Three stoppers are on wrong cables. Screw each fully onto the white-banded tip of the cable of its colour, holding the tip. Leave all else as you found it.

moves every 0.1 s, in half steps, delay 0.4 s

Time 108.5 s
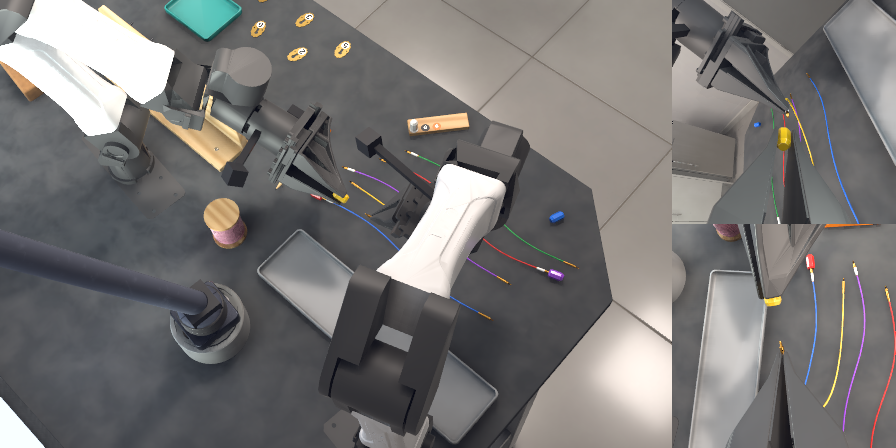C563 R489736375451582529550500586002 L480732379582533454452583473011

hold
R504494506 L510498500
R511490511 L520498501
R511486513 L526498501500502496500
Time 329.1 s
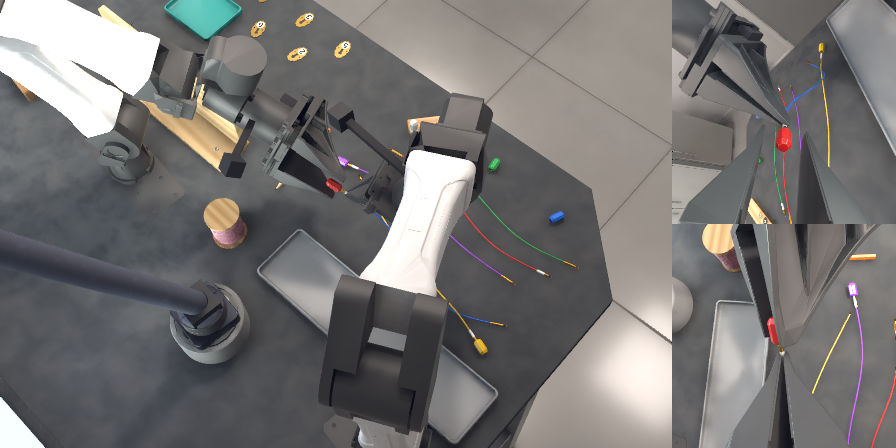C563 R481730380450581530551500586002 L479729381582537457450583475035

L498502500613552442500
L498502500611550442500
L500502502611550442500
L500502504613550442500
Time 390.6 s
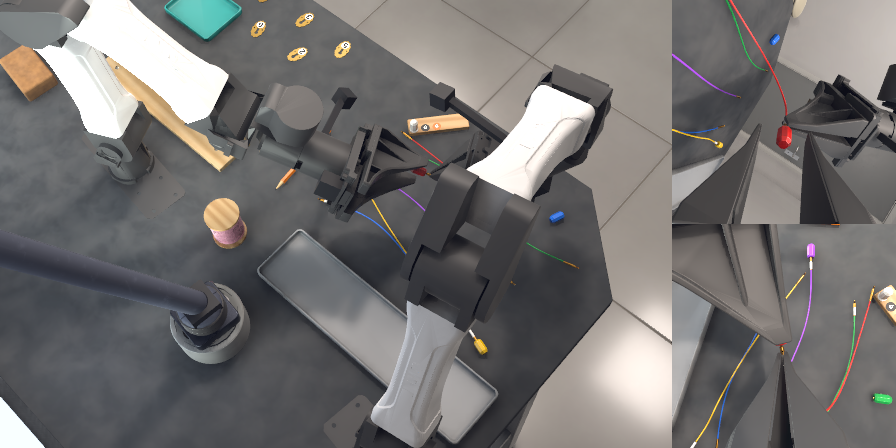C563 R509738389442579521535501594002 L505737389589536471544417535036

L500498496382454538500
L500498498384454538500
L500498500382454538500
L500498500382454538500
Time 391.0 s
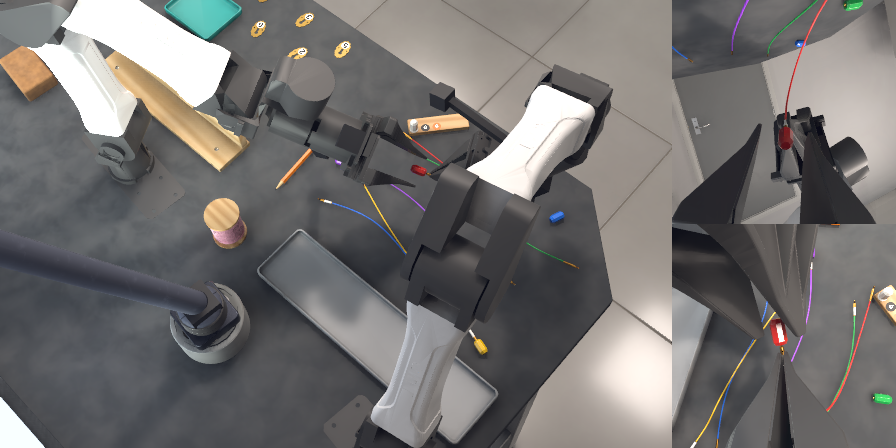C563 R509738389442579521535501594002 L505737389589535472537481591036

L500496500382454538500
L502496500382454538500
L502496500382454536500
L502498500380454536500
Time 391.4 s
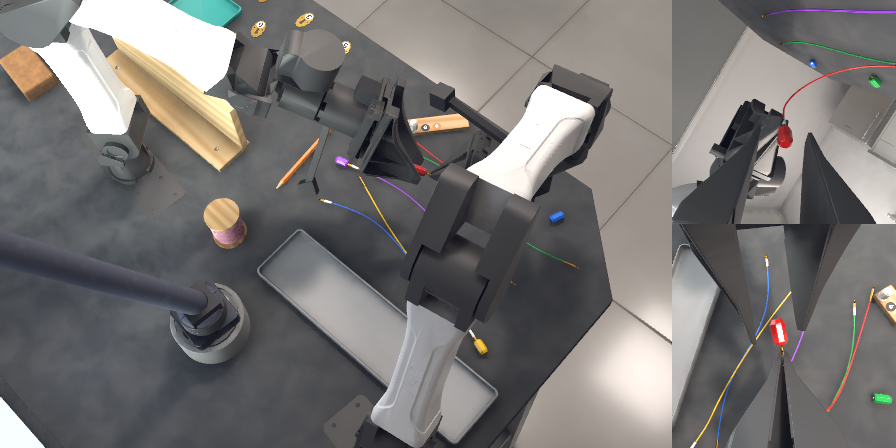C563 R509738389442579521535501594002 L505737389589535472499564576036

L502498502384454536473
L502498502417468526500
L500498502457484512500
hold
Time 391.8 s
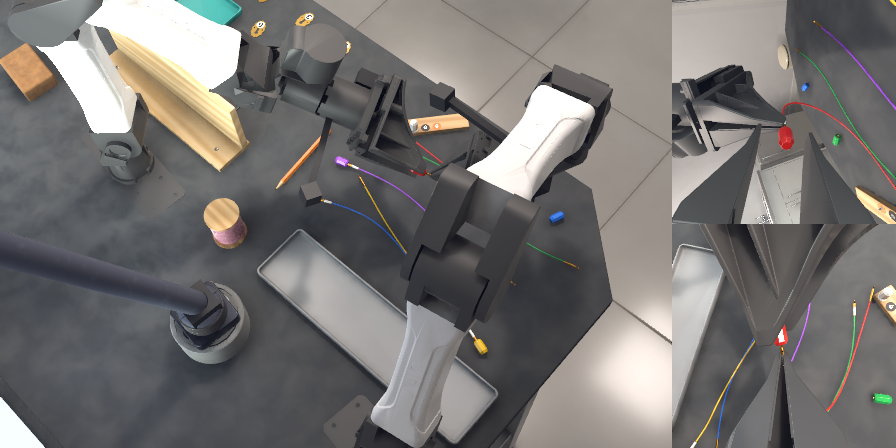C563 R509738389442579521535501594002 L505736389589536472468593516036

L500496500496498498497
L502496500498500498497
L502498500502500498500
L500498498533514488500
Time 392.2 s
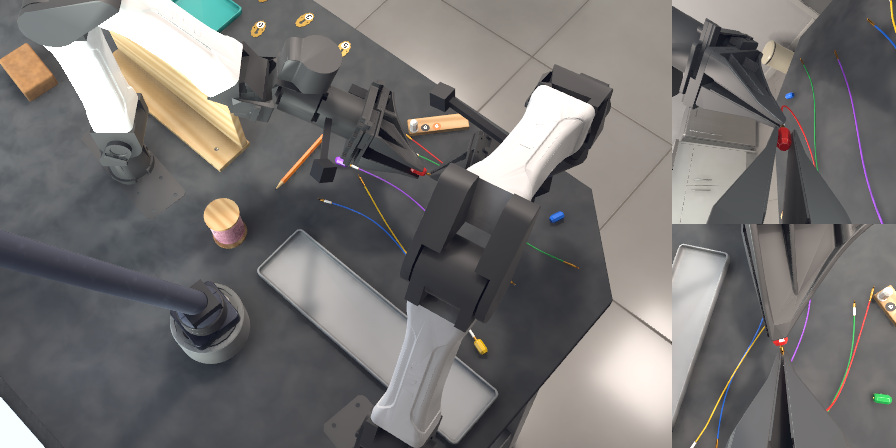C563 R509737389442579521535501594002 L505736389589536472457587477011

L500498498575530476500
L500498498604542467500
L500500498616546462500
L500500500618546462500
L500500500618546462500
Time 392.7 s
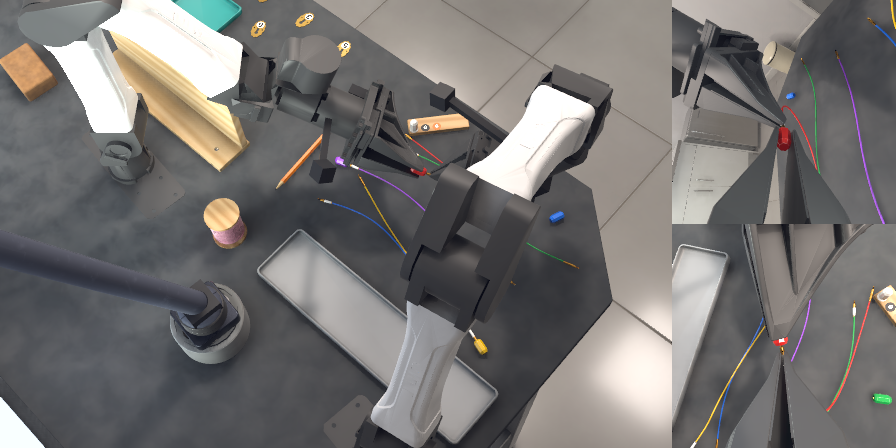C563 R509738389442579521535501594002 L506736389589535472461591490010

L500500500616546462500
L500500500618546462500
L500500500618546462500
L500500500618546464500
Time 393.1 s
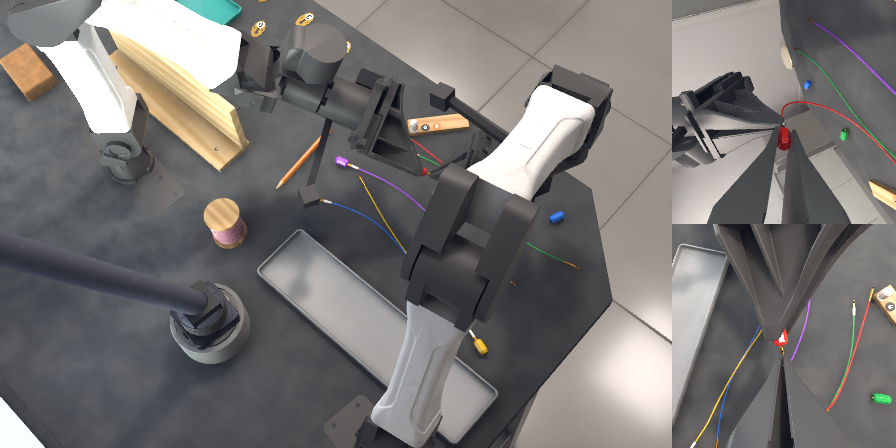C563 R509738389442579521535501594002 L505737389589535471490576564010

L498498500618546464500
L498500500616548464500
L500500500616548462500
L500500500618548462500
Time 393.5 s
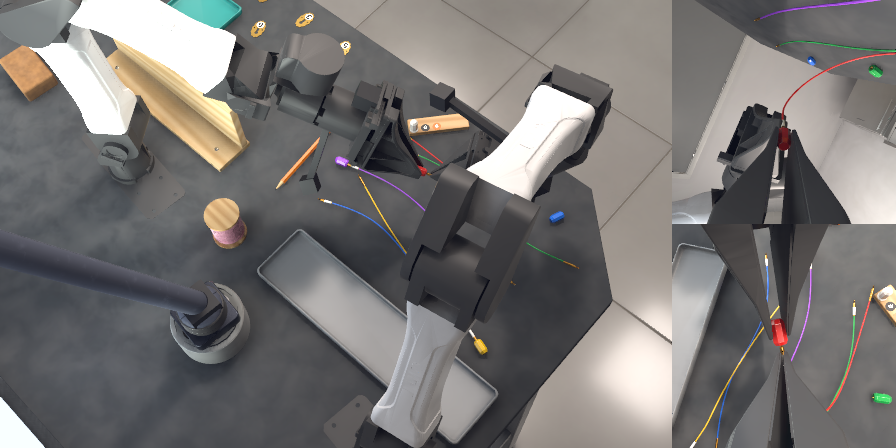C563 R509738389442579521535501594002 L505737389589535472531498595010

L500500500618548462500
L500500500618548464500
L502500500616548464500
L502500500616546464500
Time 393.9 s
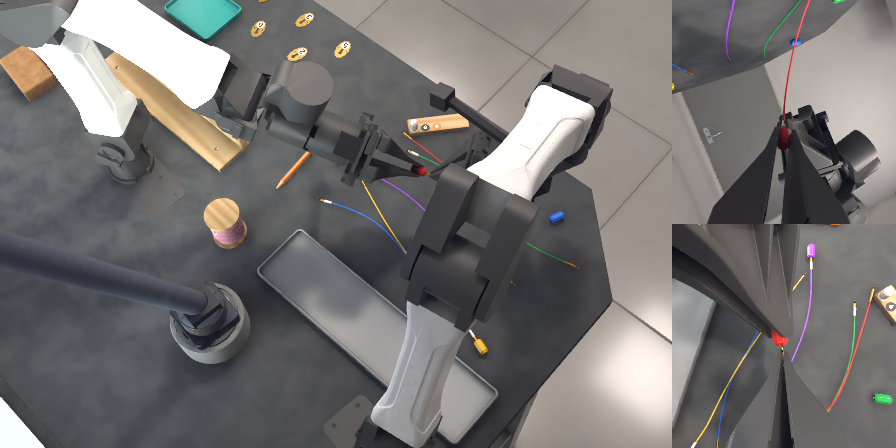C563 R509737389442579521535501594002 L505737389589535472545435561010

L500500496585534474500
L500500496543518486500
hold
hold
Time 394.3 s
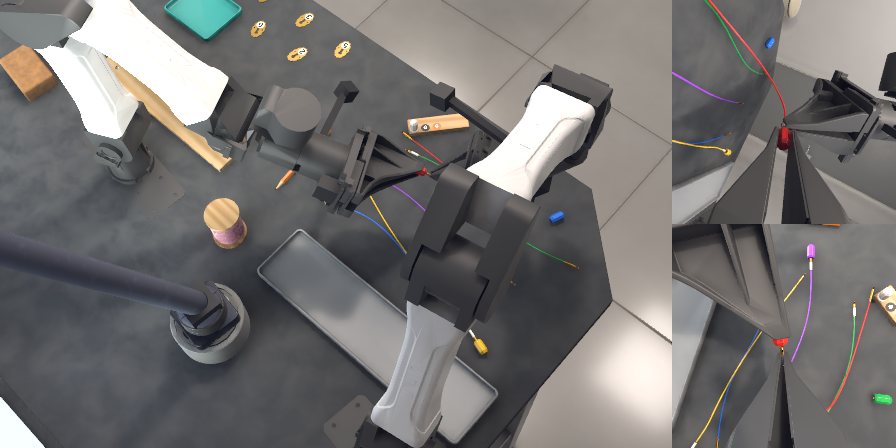C563 R509738389442579521535501594002 L506737390589535472528408474010

L500500496502504500509
hold
hold
hold
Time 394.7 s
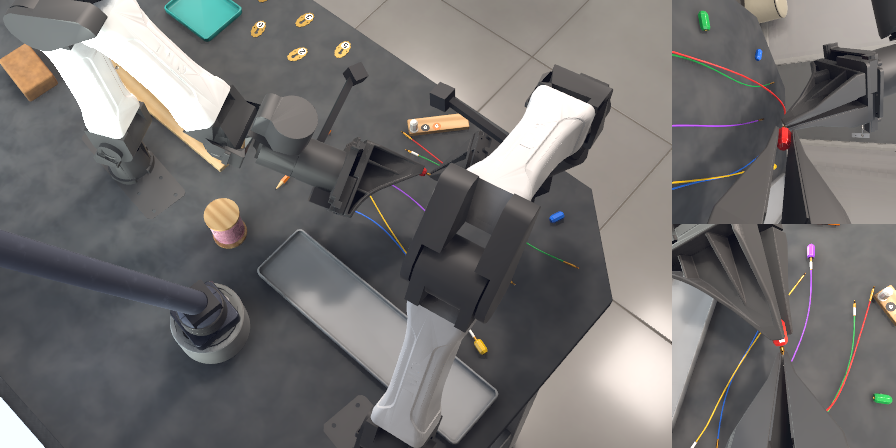C563 R509738389442579521535501594002 L506737390590535473521413456010

L498502498484494505516
L498502498445480517500
L498502500407464529500
L498500498388456536500
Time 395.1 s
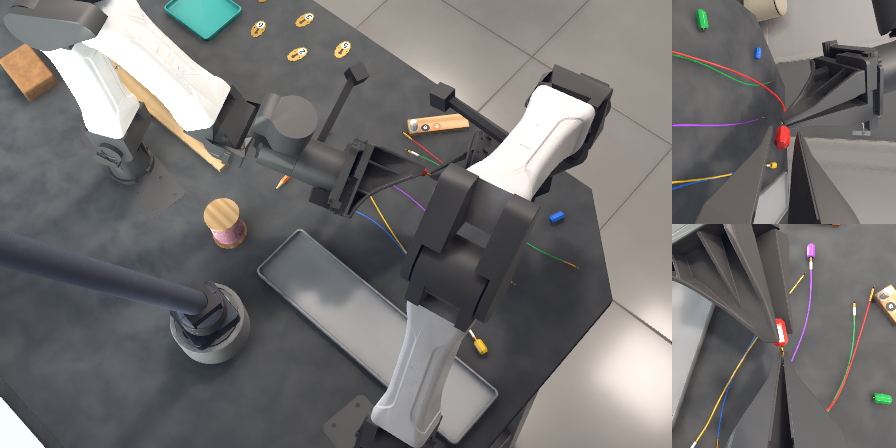C563 R509738389442579521535501594002 L506737390589535472520413455019

L498502496384454538500
L498500496382454538500
L498500496382454536500
L500498498382454536500
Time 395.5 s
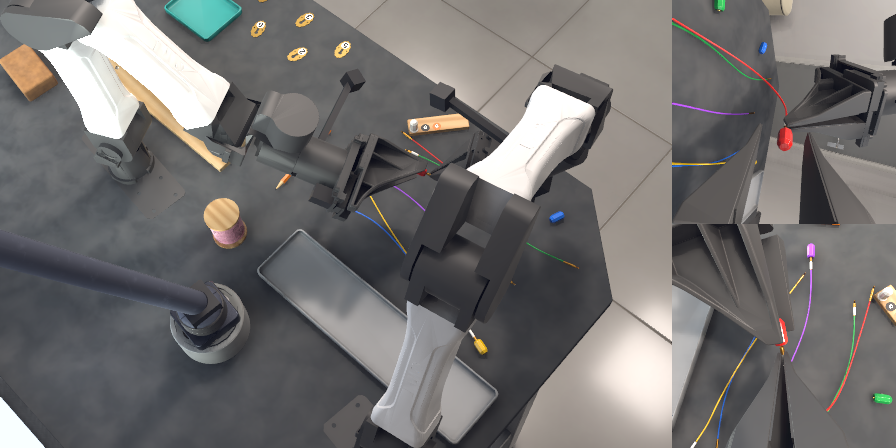C563 R509738389442579521535501594002 L505737390589534471535406496035

L500498498380454536500
L500498498380456538500
L500498498380456538500
L500496498382456538500
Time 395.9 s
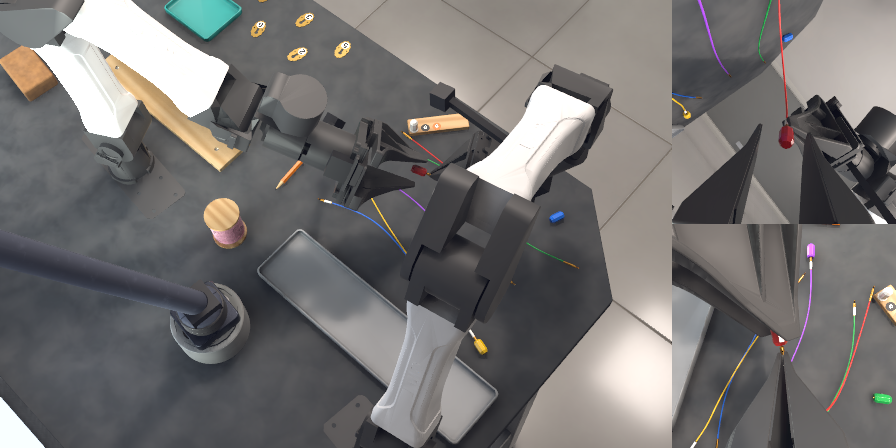C563 R509738389442579521535501594002 L505737389590534472542452577035

L500498500382456538500
L500498500382456536500
L500498500382456536500
L502498500382456536500
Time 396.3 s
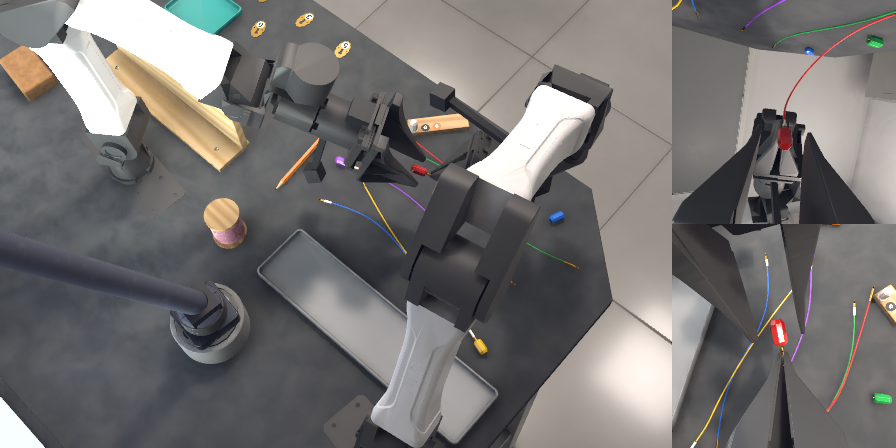C563 R509738389442579521535501594002 L505737389590534472522521595035

L502496500380456538500
L502496502380454538500
L502496502397462531473
L500498502437476519500
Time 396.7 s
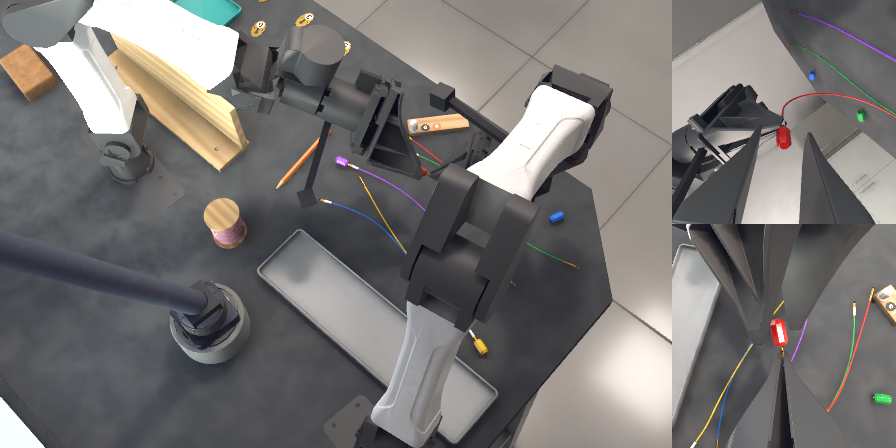C563 R509738389442579521535501594002 L505737389590534472481587545035

L500498500
hold
L500500500514506493500
L500500498553520481497
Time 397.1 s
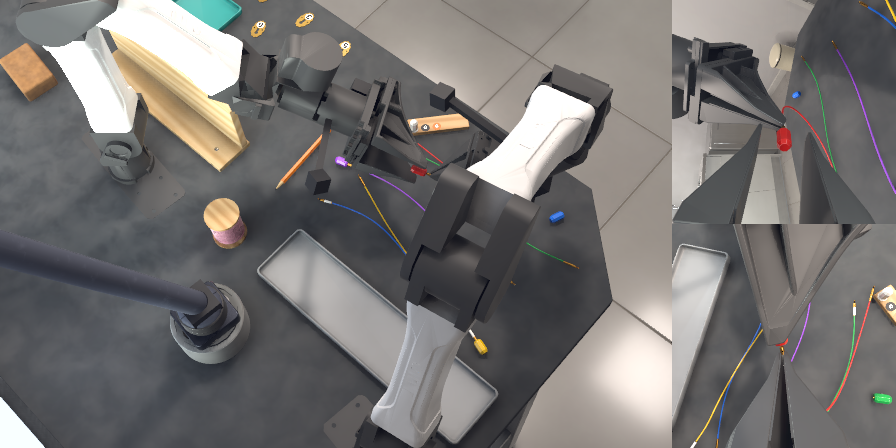C563 R509738389442579521535501594002 L506736389589535472460590482017

L500500496593536469500
L500500498612544464500
L500500500618544464500
L500500498618544464500
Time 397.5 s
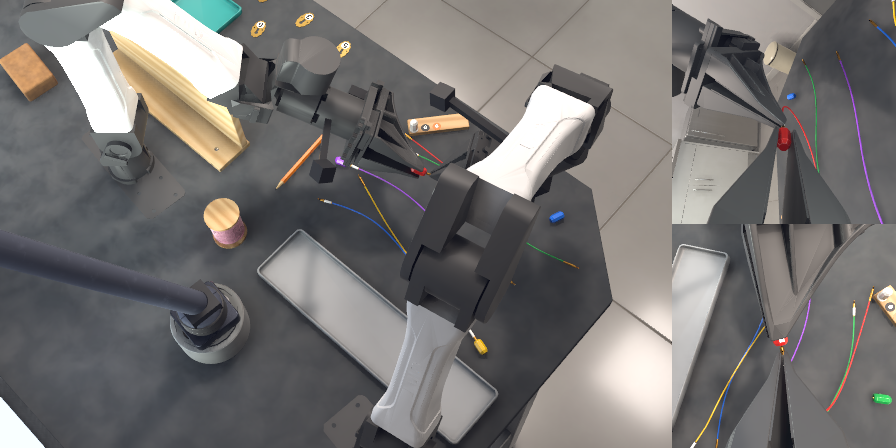C563 R509738389442579521535501594002 L506736389590534472460590483011

L500500500618544462500
L500500500618546462500
L500500502618546462500
L500500502620546462500
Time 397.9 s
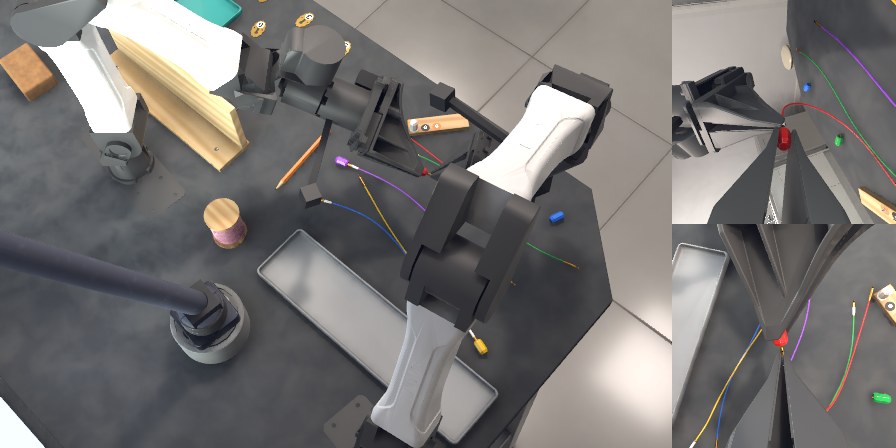C563 R509738389442579521535501594002 L505737389590534472486582556010

L500500502620546462500
L500500500620544462500
L500500500618544462500
L500498502618546462500
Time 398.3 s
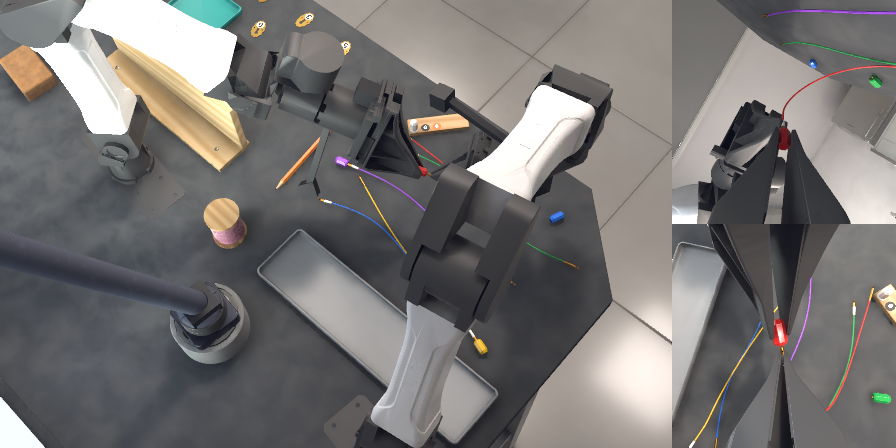C563 R509738389442579521534500594002 L505737389590534471523519595010

L500498500618546464500
L500500500618546464500
L500500500618546462500
L502500500620548462500
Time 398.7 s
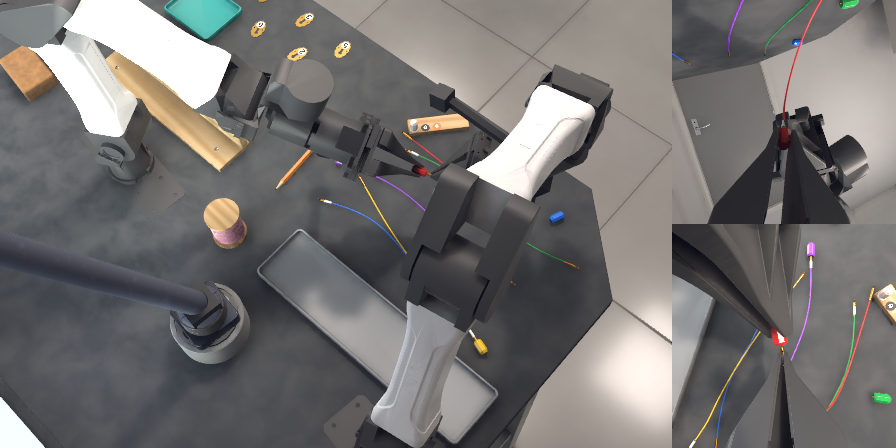C563 R509738389442579521534501594002 L505737389590534472543442569010

L500500500603540469500
L500500496563524481500
hold
L500502498
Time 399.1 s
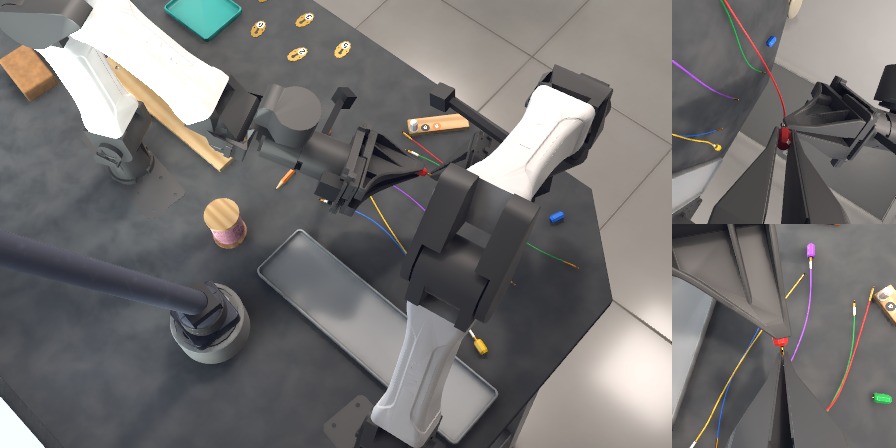C563 R509738389442579521535501594002 L506737390590534472533406494010

hold
L500502496502504500509
hold
hold
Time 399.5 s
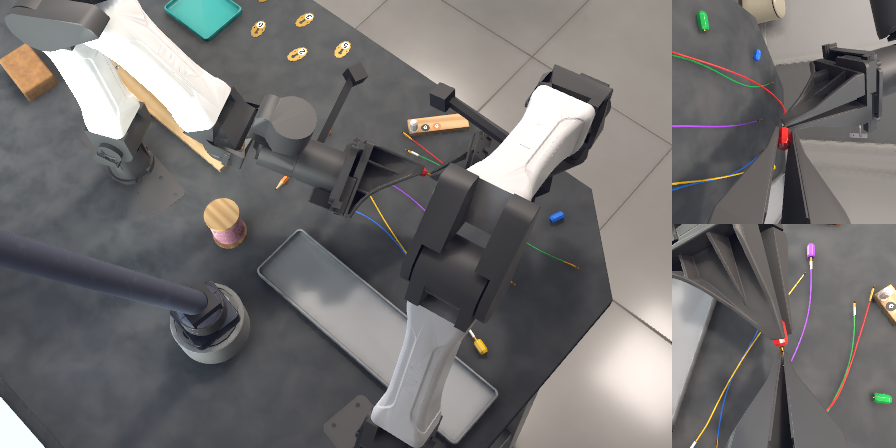C563 R509738389442579521535501594002 L506737390590534472519412456010

hold
L500502500484494505517
L500502498445480517500
L500502498407464529500
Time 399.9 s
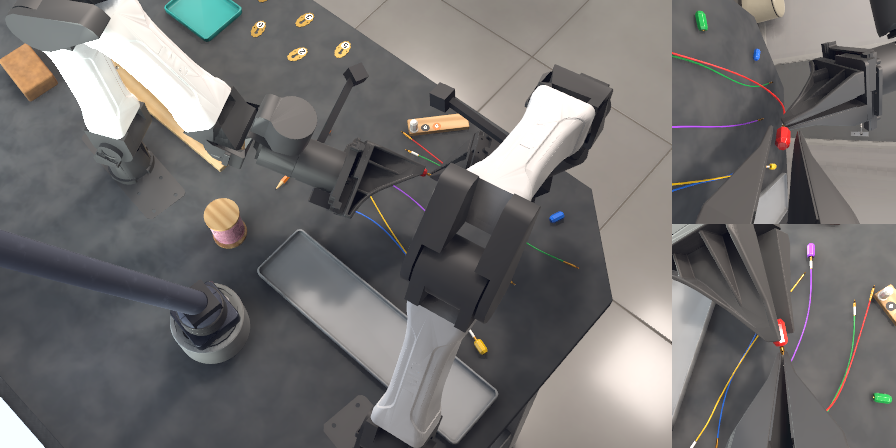C563 R509738389442579521535501594002 L506737390590534472519413455019

L498500498388458536500
L498500498382456536500
L498500496380456536500
L498500496380454538500
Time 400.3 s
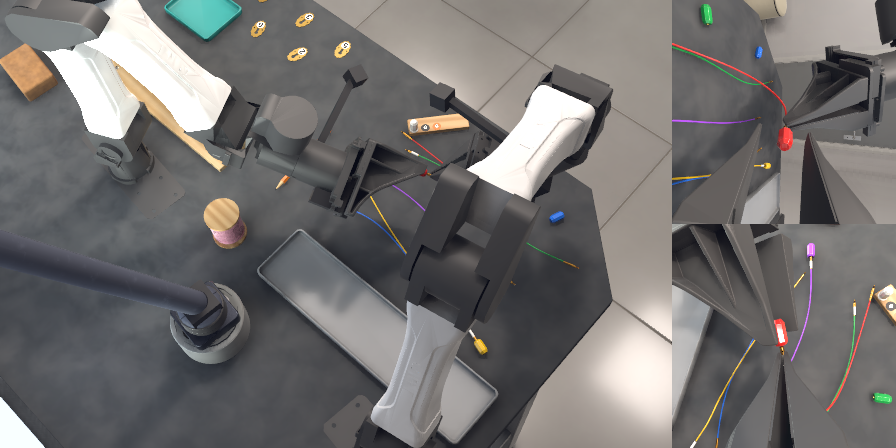C563 R509738389442579521535501594002 L506737390590534472528407477036

L498498496380456538500
L498498496382456538500
L500498496380456536500
L500498498380456536500
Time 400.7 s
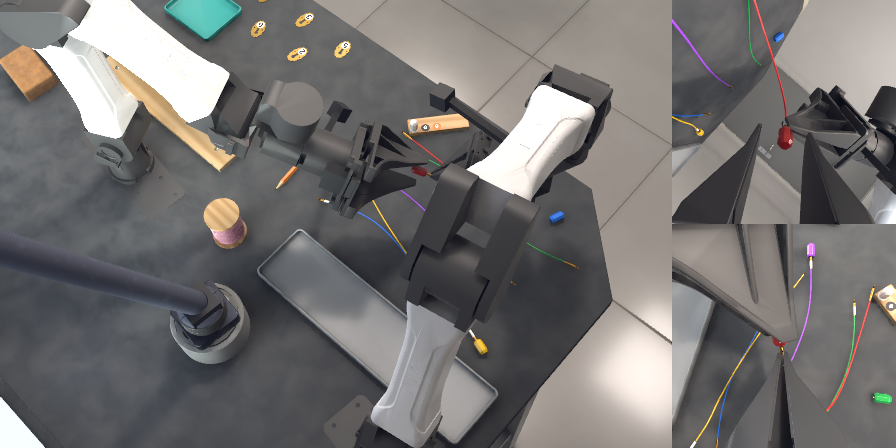C563 R509738389442579521535501594002 L506737389590533472543428555036

L500498498380456538500
L502496498380456538500
L502494500380456536500
L502494500380456536500
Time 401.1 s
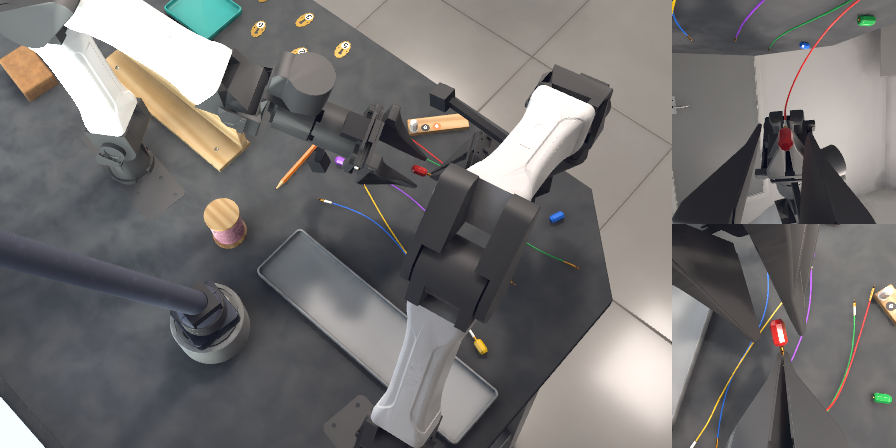C563 R509738389442579521535501594002 L505737389590533472526510596036

L502496500382456536500
L502496500380456536500
L500498502380456536500
L500498502395462529473
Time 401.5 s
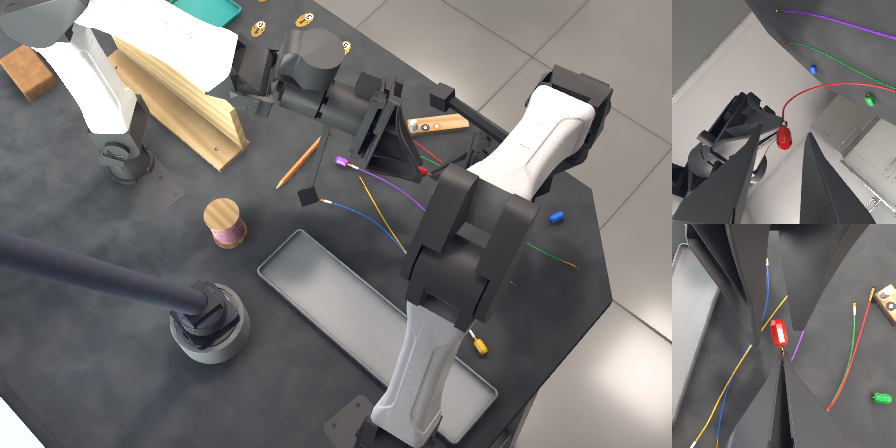C563 R509738389442579521535501594002 L505737389590534472495572570036

L500498502437478517500
hold
L500498498492498500497
hold
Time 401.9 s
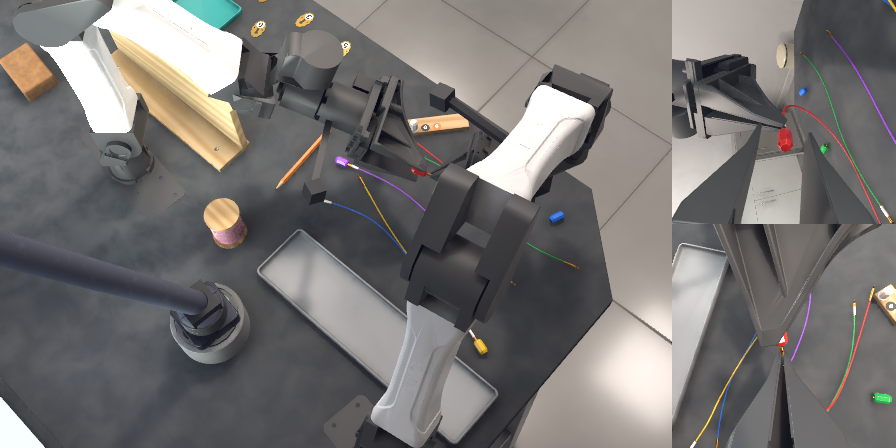C563 R509738389442579521535501594002 L506737389590534472463593496036

L502496500498500500500
L502498500516506495500
L500498498555520483500
L500498496593534471500
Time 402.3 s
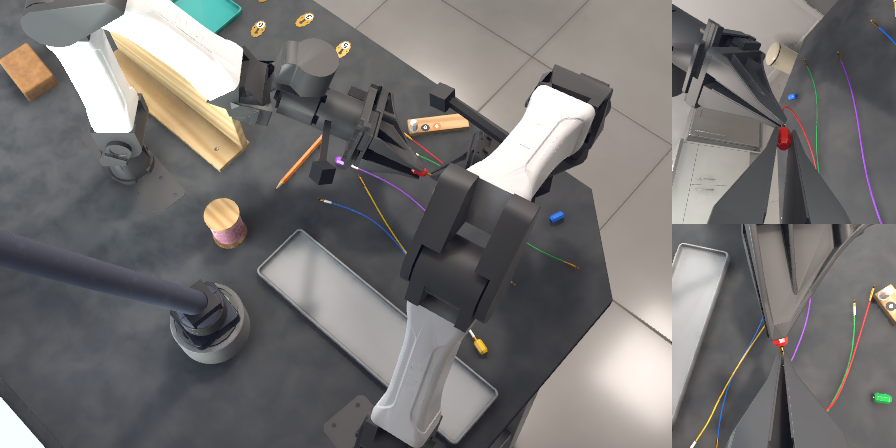C563 R509738389442579521535501594002 L506737389590533472460588476010

L500500498612542464500
L500500500618544462500
L500500500620544462500
L500500500620544464500
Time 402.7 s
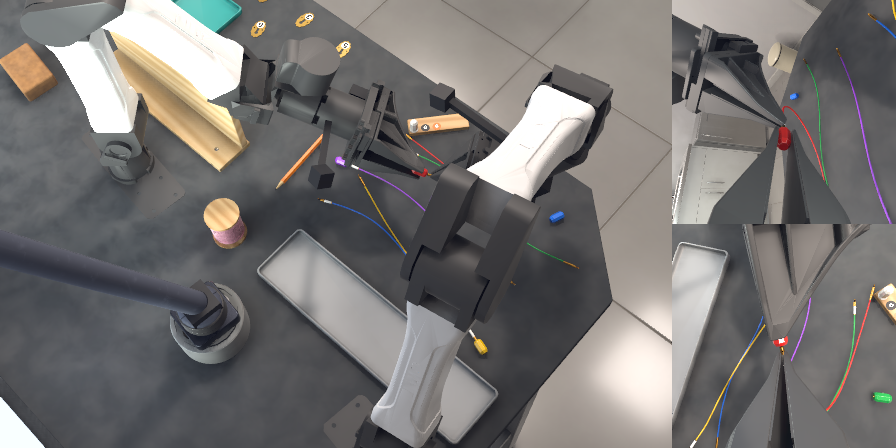C563 R509738389442579521535501594002 L506737389590534472467594508010

L500500500620544464500
L500500500618544464500
L500500500618544462500
L500500500618544462500
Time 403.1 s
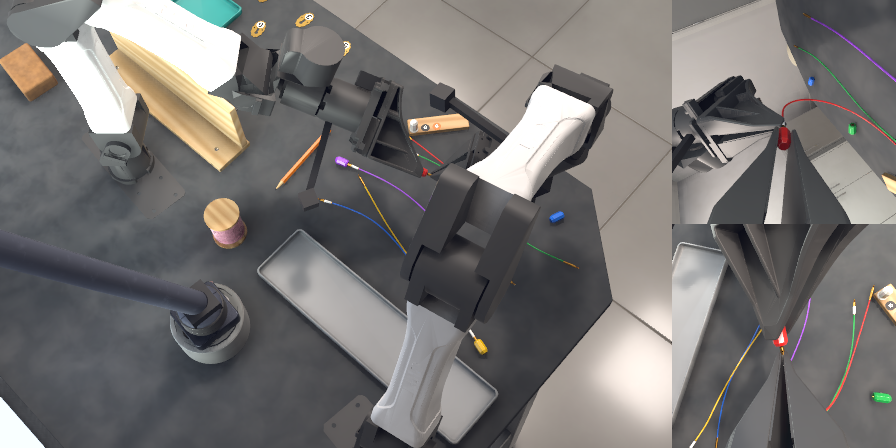C563 R509738389442579521535501594002 L505737389590533472497570571010

L498500502618544464500
L498500502618544464500
L498500500620546464500
L500500500620546464500
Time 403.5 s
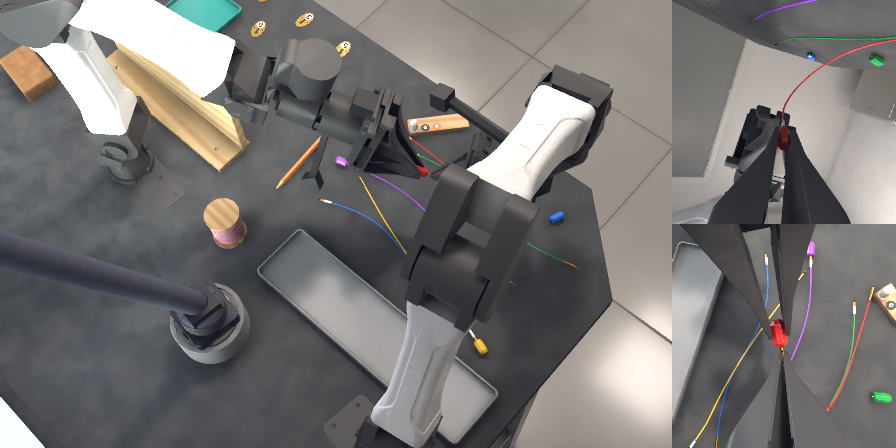C563 R509738389443579521535501594002 L505737389590533472534488593010

L502500500618546462500
L502500502618546462500
L502498500618544464500
L500498500603538469500
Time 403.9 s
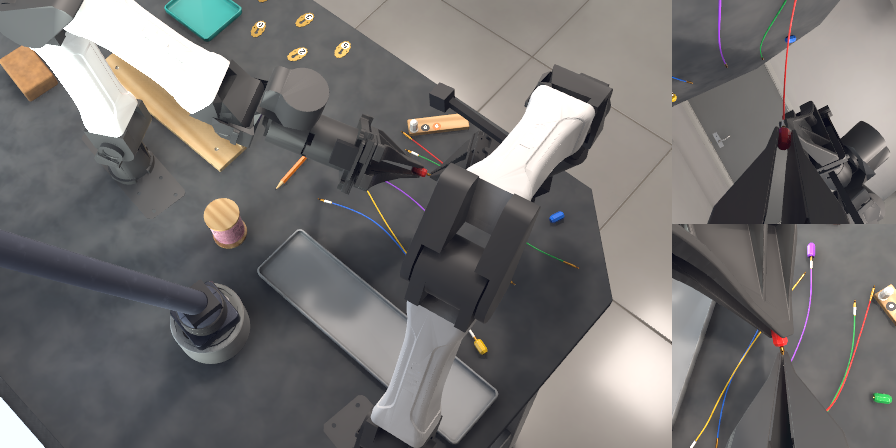C563 R509738389442579521535501594002 L505737389590534472543427553010

L500500500563524481500
hold
hold
L500500496502502500509
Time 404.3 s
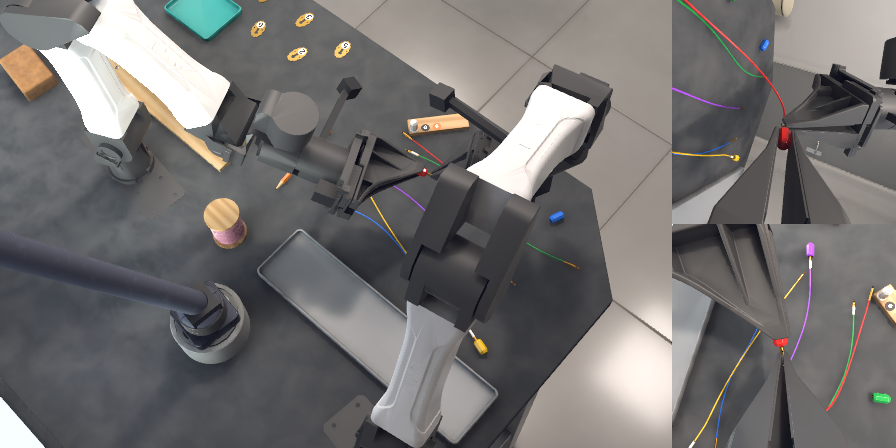C563 R509738389442579521535500594002 L506737390590534472527407474010

hold
L500502498498500500517
L500502498466488510500
L500502498423472522500
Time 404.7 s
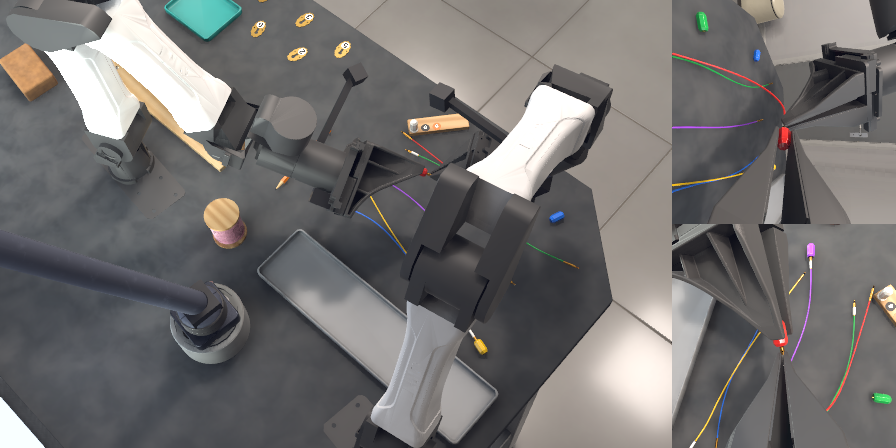C563 R509738389442579521535501594002 L506737390590533472519412456012

L500500498393462531500
L498500498382458536500
L498500496380456538500
L498502494382456538500
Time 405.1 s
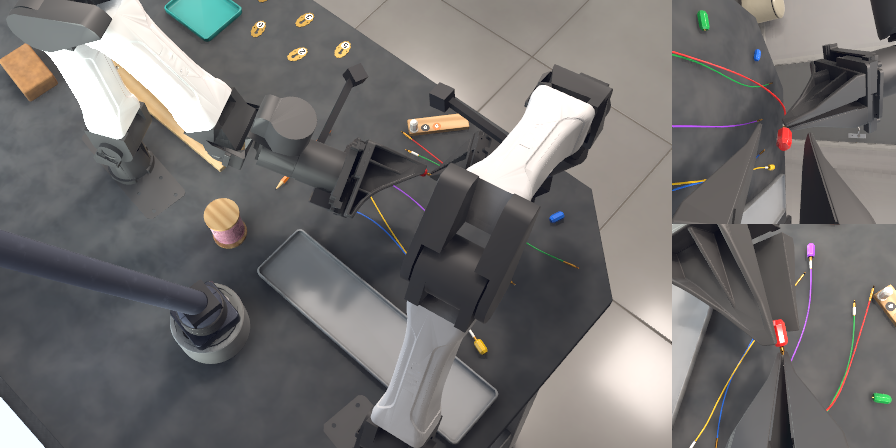C563 R509738389442579521535501594002 L506737390590533472527407476036

L498500496382456536500
L500500496380456536500
L500498498378458536500
L500496498380458536500
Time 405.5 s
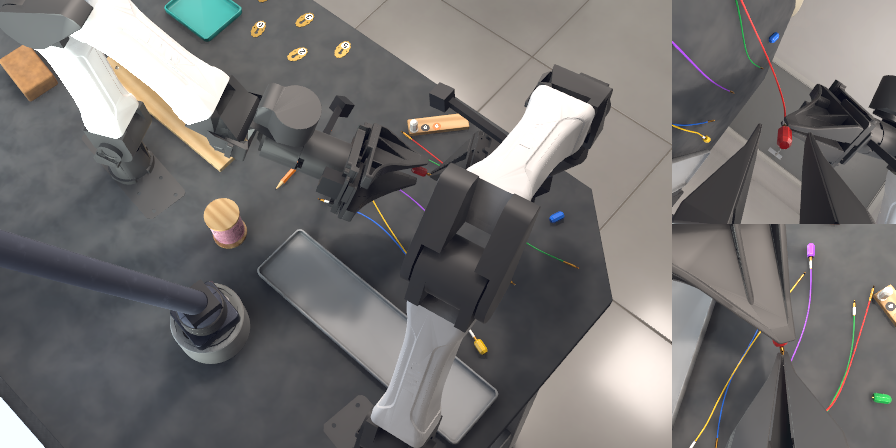C563 R509738389442579521535501594002 L506737389590533472543422546036

L500496498380458536500
L500496500380456538500
L500498500382458538500
L500498500380458536500
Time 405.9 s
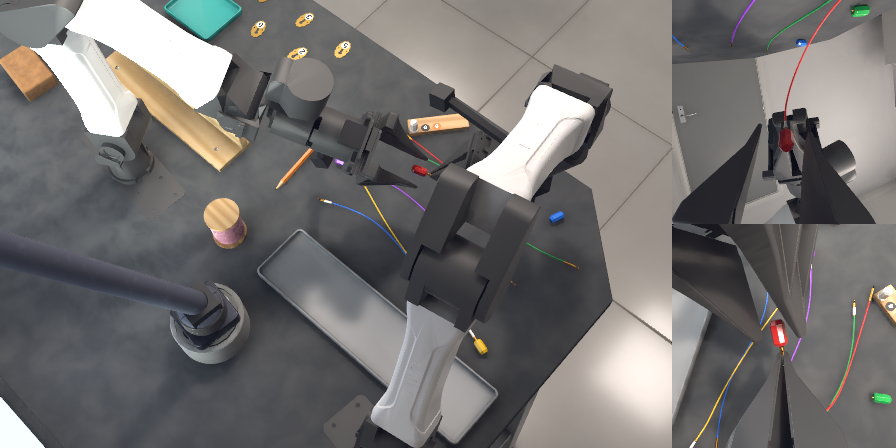C563 R509738389442579521535501594002 L506738389590532472533490594036

L502498500380458536500
L502496500380456536500
L502494500382456536500
L502496502382458534473
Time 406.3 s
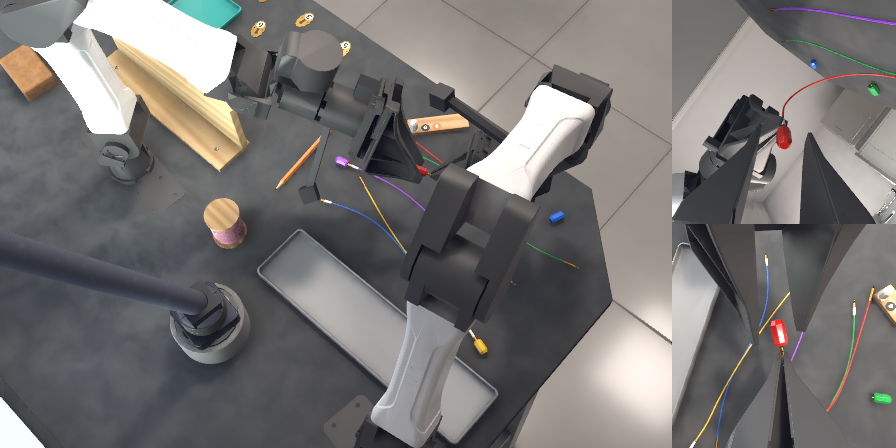C563 R509738389442579521535501594002 L506737389590533472500564577036

L502496502415470524500
L500498500457486512500
L500498500486496503497
hold
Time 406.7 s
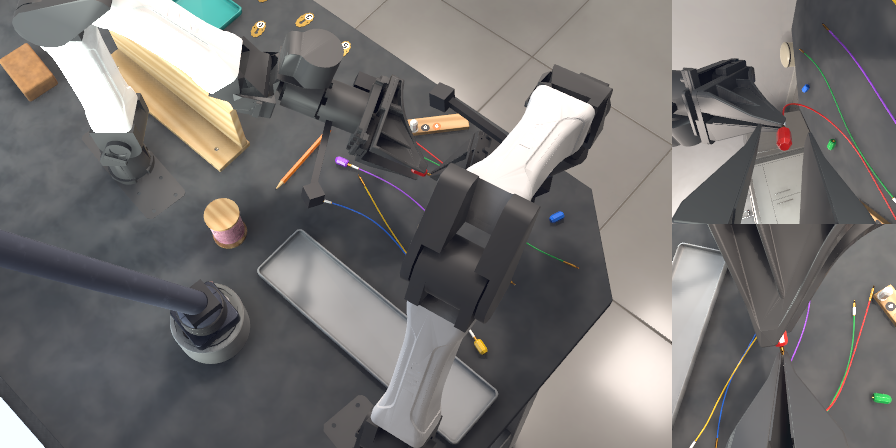C563 R509738389442579521535501594002 L506737389590533473467594506032

L500498500498500498497
L500498500502500498500
L500498498533512488500
L500498498577528476500
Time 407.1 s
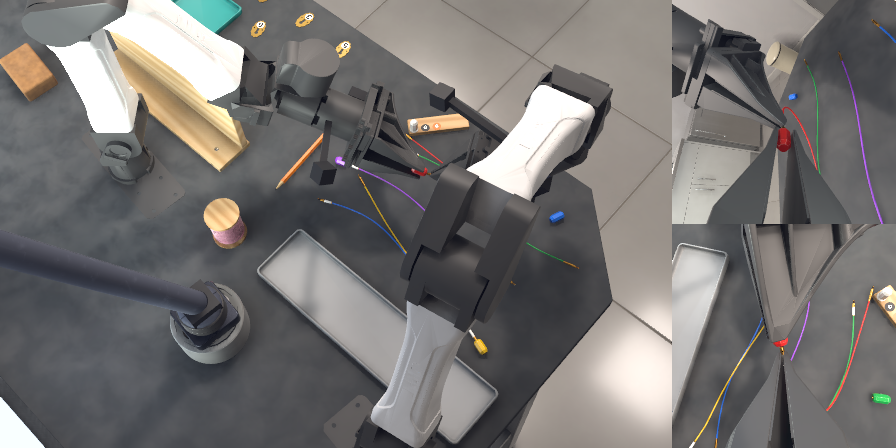C563 R509738389442579521535500594002 L506737389590533472460589476011

L500500496607540469500
L500500498618544464500
L500500500618542462500
L500500502620542462500
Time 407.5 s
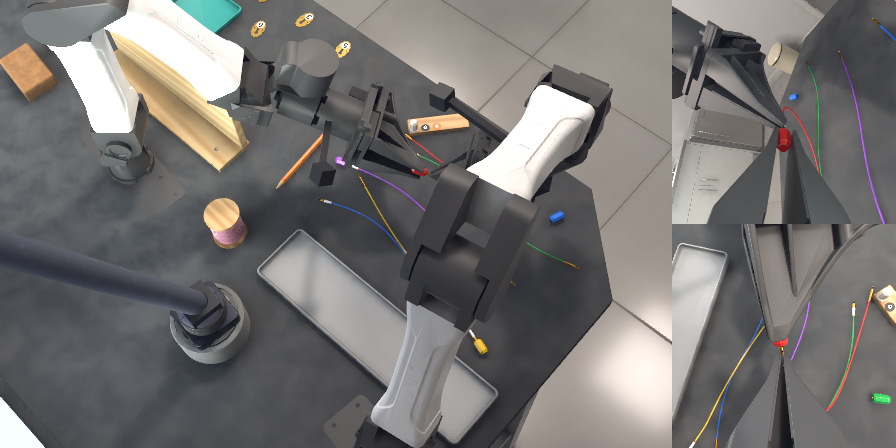C563 R509738389442579521535501594002 L506737389590533472463592489011

L500500502620542462500
L500500502620544464500
L500500502620544464500
L500500502620542464500
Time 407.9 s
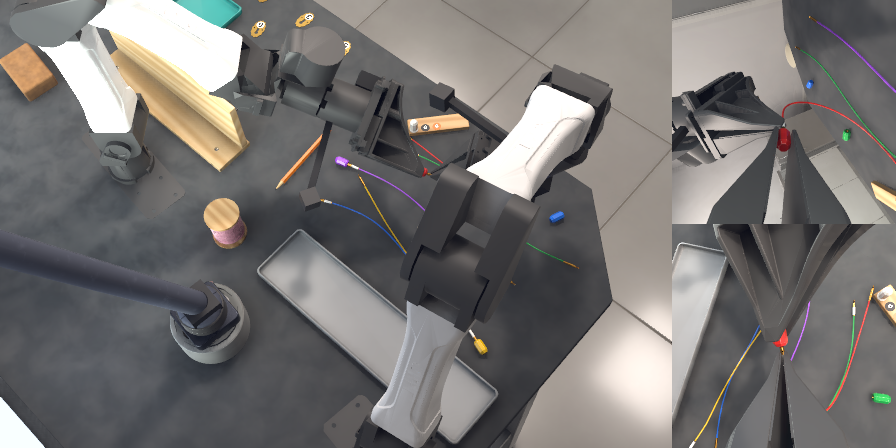C563 R509738389442579521535501594002 L506737389590533472492577564011

L500500502618542464500
L500500502618542464500
L500498500618544464500
L500498500618544464500
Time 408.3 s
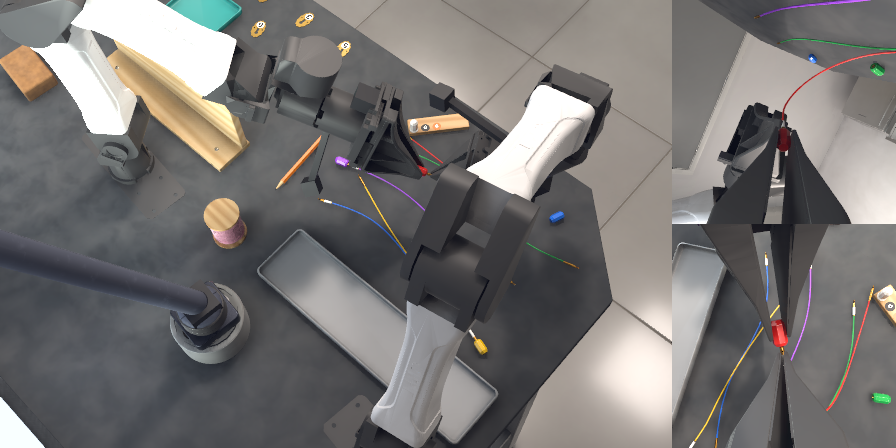C563 R509738389442579521535501594002 L506737389590533472527507596011

L500498500618544464500
L500500502618544462500
L502500502620544462500
L500498500618542464500
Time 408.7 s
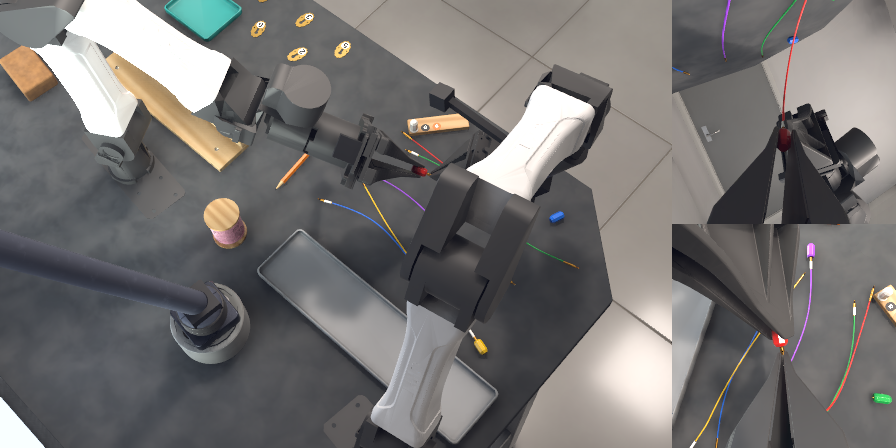C563 R509738389442579521535501594002 L506738389590533473543433561011

L500500500585530474500
L500500498543516488500
hold
hold
